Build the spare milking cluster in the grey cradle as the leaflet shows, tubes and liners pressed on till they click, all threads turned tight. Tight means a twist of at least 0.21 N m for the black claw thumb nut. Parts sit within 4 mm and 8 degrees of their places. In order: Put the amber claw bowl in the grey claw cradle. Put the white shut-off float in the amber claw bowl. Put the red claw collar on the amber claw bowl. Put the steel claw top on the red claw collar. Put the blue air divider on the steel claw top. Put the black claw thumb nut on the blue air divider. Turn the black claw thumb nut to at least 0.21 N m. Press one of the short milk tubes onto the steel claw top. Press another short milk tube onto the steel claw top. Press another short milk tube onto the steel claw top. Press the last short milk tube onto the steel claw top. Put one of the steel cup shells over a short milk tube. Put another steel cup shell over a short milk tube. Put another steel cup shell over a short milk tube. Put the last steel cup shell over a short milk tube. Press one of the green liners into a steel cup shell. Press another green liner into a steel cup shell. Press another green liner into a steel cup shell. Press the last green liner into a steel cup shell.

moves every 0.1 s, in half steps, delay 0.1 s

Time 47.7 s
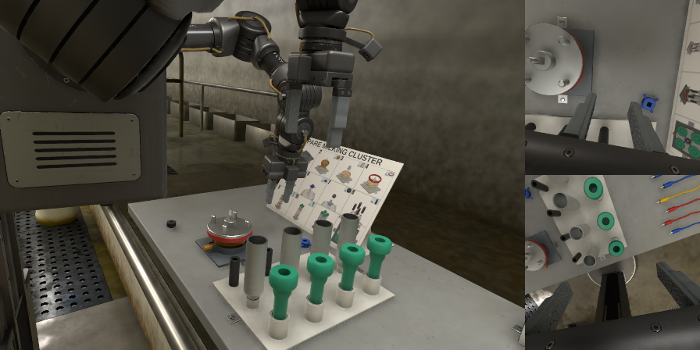C516 R523524379500600500544500410110e534421325 L520585461490598515591503540042e491479482

L590578518482512488500e511586498
L575570513485510488500
L559558510487508492500
L534534504493504493500
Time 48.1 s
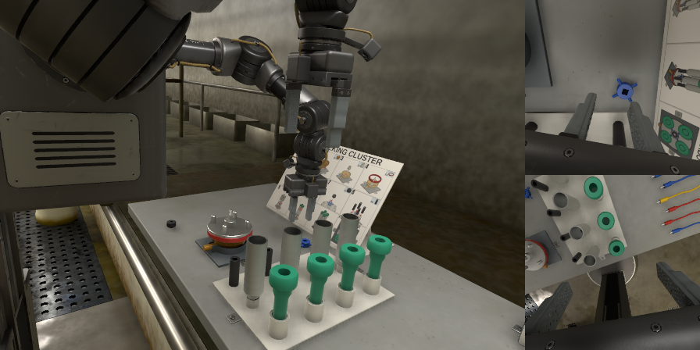C516 R523525379500600500544500410110e534421325 L538599464497600503594501533042e493494481

L513516501498502497500
hold
hold
hold
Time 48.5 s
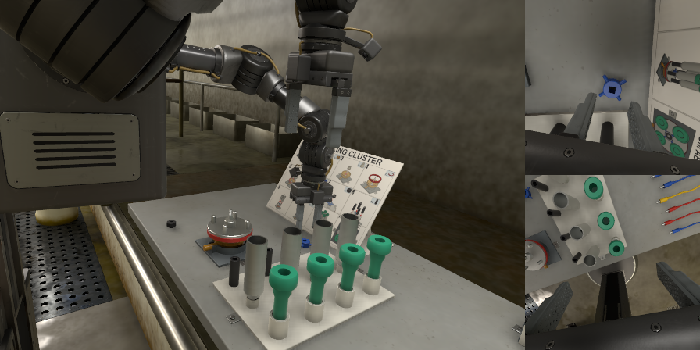C516 R523524379500600500544500410110e534421325 L542604465500600500595500531042e494498480

hold
L500532500
L500562500
L498574501
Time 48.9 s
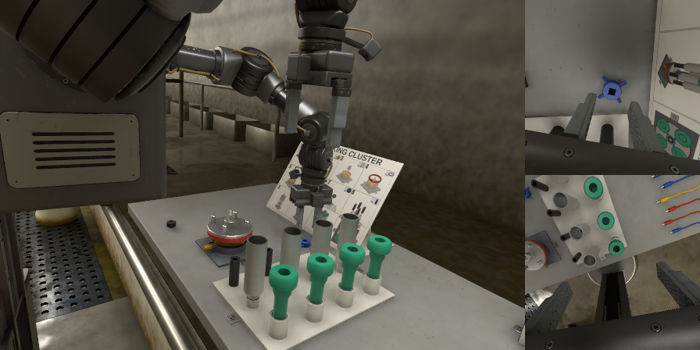C516 R523524379500600500544500410110e534421325 L542607465500600500595500531042e494499479

L501560502
L500536500
L499514498
hold
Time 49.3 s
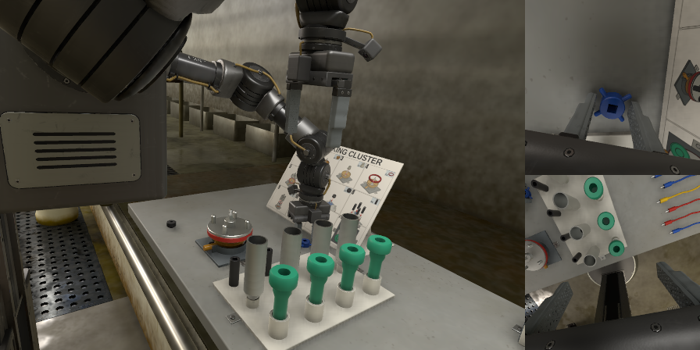C516 R523524379500600500544500410110e534421325 L542618465500600500595500531042e495509476

hold
hold
L501500502500500500476
hold
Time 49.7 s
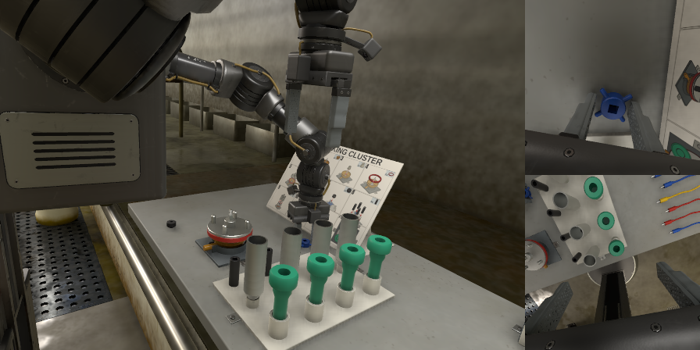C516 R523524379500600500544500410110e534421325 L542618465500600500595500531042e495509476

hold
hold
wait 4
L500498500
L500496500
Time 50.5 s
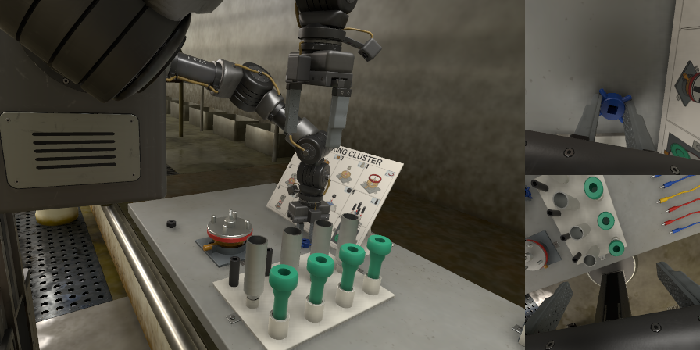C516 R523524379500600500544500410110e534421325 L542618465500600500595500531028e495509476

L497480499
L492454498500496500500
L474434493500494500500
L446424487500490500500
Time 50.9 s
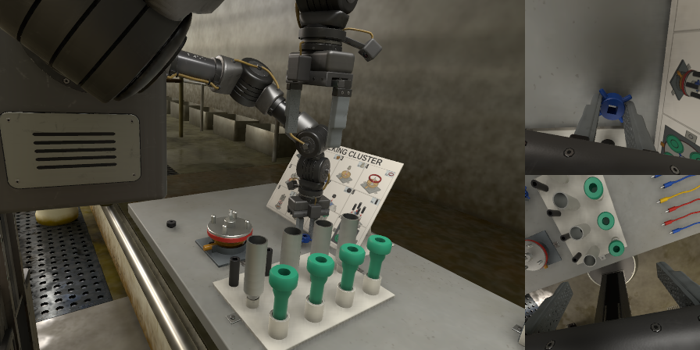C516 R523524379500600500544500410110e534421325 L541612465500600500595500532028e494506478

L420428483500488500500
L404438481498486501500
L398446478498486501500
Re502500499 L398448478498486501500e452462550
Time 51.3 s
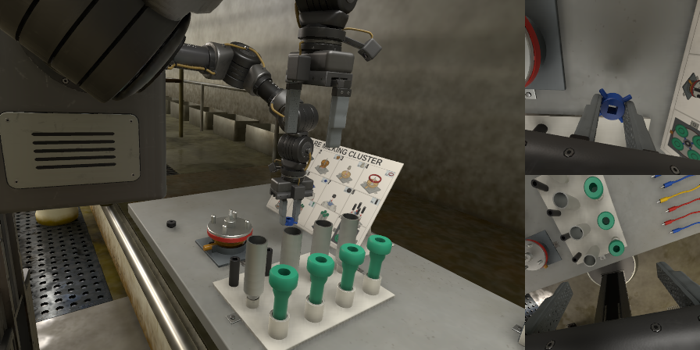C516 R523524379500600500544500410110e534421325 L523597461501600500591499541028e483494493

L397448476499488503500e454462544
L397450476499488503500e459462536
L397450476499488503500
L395450478498486501500
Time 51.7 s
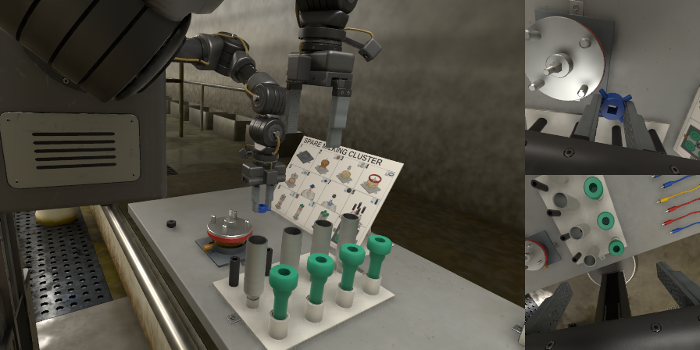C516 R523524379500600500544500410110e534421325 L506588457501600500588499548028e477488499

L406466480498486501500
L426494486500488500500
L453514490
L478514495499498503500
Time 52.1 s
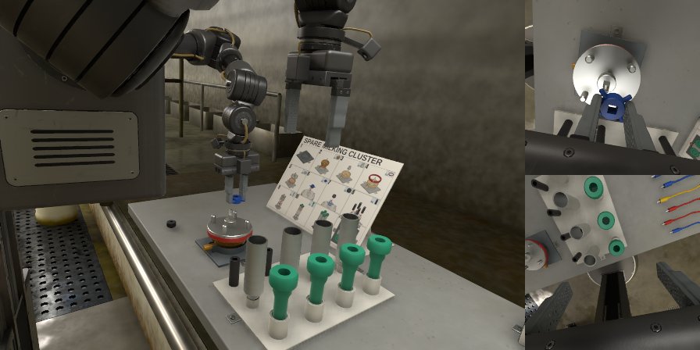C516 R523524379500600500544500410110e534421325 L489584454501600500584499555028e471485504

L496504498
hold
hold
L499506498
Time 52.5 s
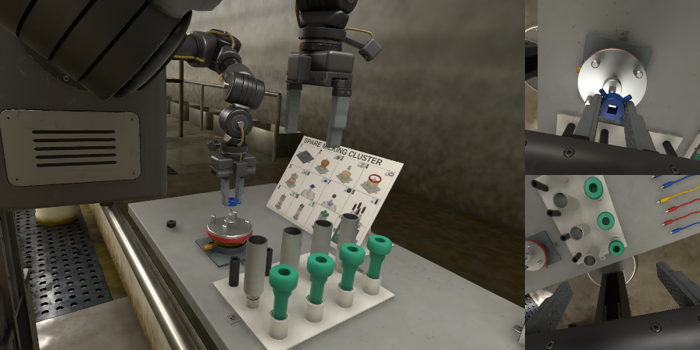C516 R523524379500600500544500410110e534421325 L487585454500600500583500555028e470486504

L497512499
L498520501
L501522502
L500524500
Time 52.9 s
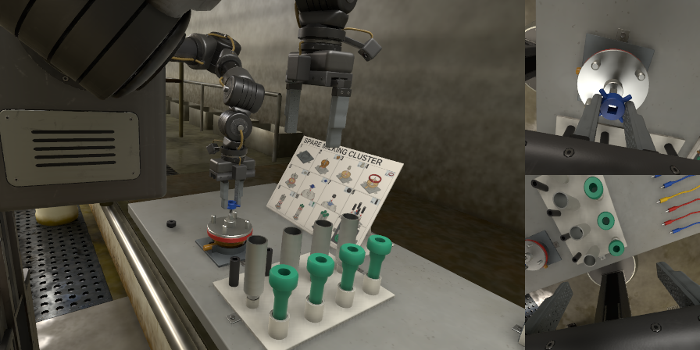C516 R523524379500600500544500410110e534421325 L487588454500600499583500555028e470488504

L499524498
L500526500502500499500
L500524500e508512497
L500524500
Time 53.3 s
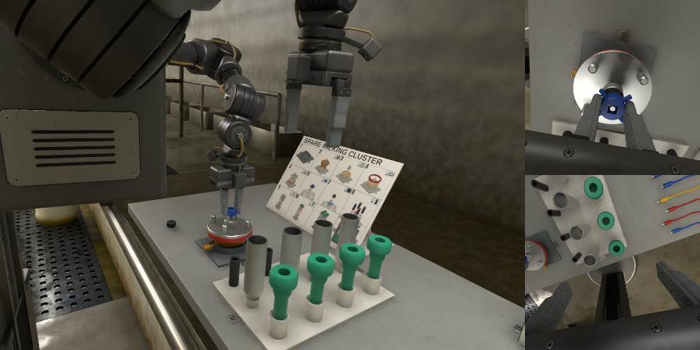C516 R523524379500600500544500410110e534421325 L487593454500600500583500555028e471493504

L500522500
L500516500
hold
hold
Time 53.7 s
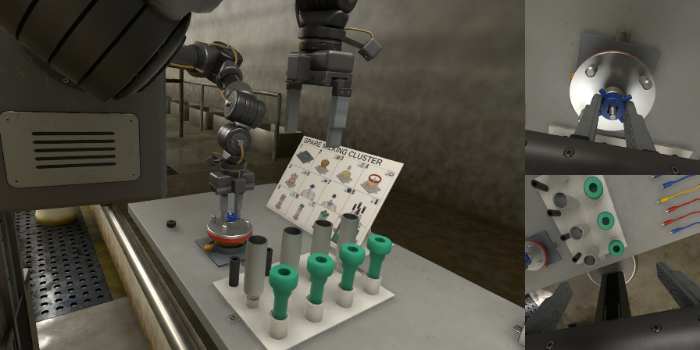C516 R523524379500600500544500410110e534421325 L487596454500600500583500555028e472495503

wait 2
L500502500500500500513
hold
L500500500
L500496500
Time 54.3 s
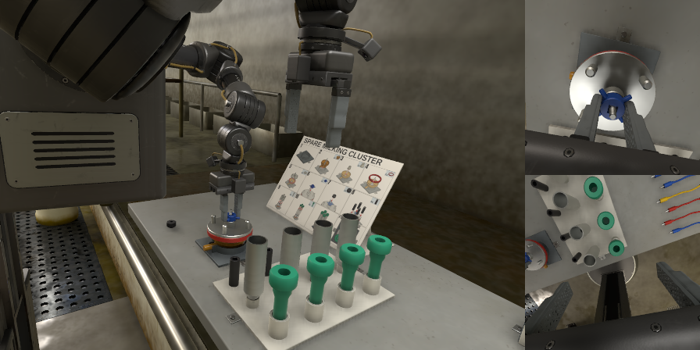C516 R523524379500600500544500410110e534421325 L487596454500600500583500555035e472495503

L500478500
L494460502500498500500
L475450514500490500500
L451456527500480500500
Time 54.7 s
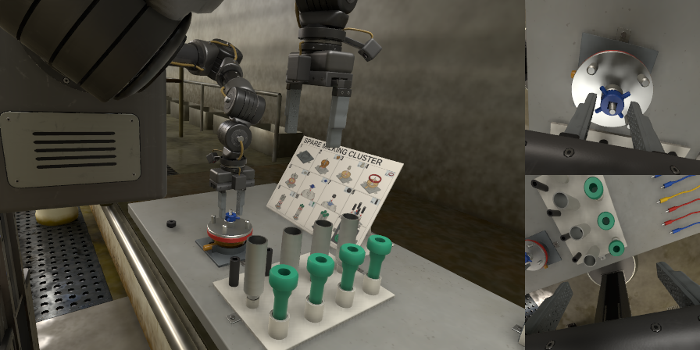C516 R523524379500600500544500410110e534421325 L487591454500600500583500556041e470490505

L427484542500474500500
L414514551500472500500
L408536553498472501500
L409540551500472500500
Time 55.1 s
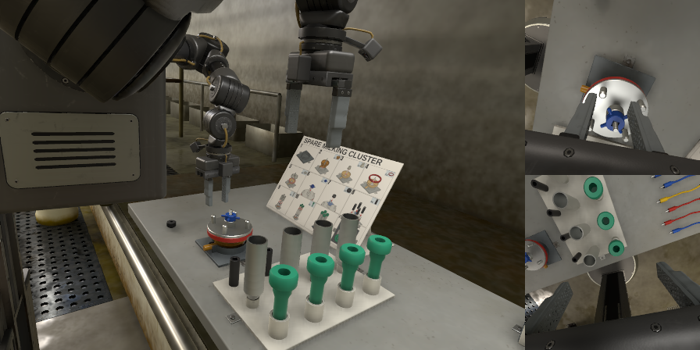C516 R523524379500600500544500410110e534421325 L475588461501600500574499568041e458490512

L409540551501472502500e376546540
L409540551501472502500
L409540551500472500500
L413538549500474500500e350530511
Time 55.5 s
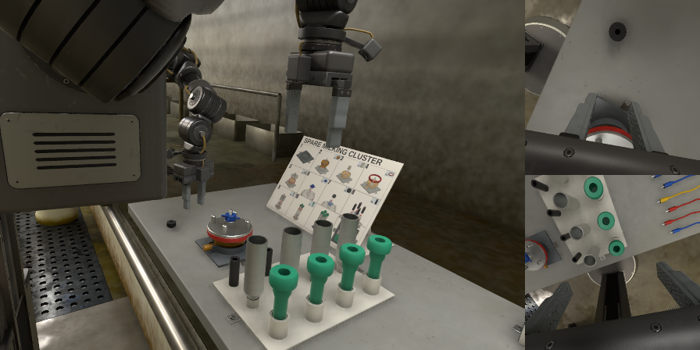C516 R523524379500600500544500410110e534422325 L457596471500600500559500581041e434499520

L423532543500478500500
L441526534500482500500
L465514520
hold
